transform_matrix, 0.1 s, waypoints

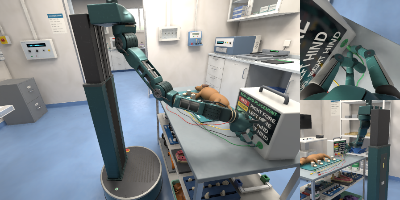R 678 -321 61, 57 -17 -80, -82 -20 -54, 17, tips 0 29 106, 9 5 154, -9 5 154. Base. Camera 266 -830 518, -8 91 -42, 100 6 -5
matrix: 0.063 -0.821 0.567 0.678 -0.965 -0.195 -0.175 -0.321 0.254 -0.536 -0.805 0.061; gripper: 0.017; thumb: 0.000 0.029 0.106; index: 0.009 0.005 0.154; middle: -0.009 0.005 0.154
base: 0.000 0.000 0.000

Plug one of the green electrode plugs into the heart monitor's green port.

matrix: 0.047 -0.819 0.572 0.679 -0.968 -0.179 -0.178 -0.321 0.248 -0.545 -0.801 0.061; gripper: 0.015; thumb: 0.000 0.029 0.107; index: -0.008 -0.005 0.144; middle: 0.008 -0.005 0.144
base: 0.001 0.000 0.000
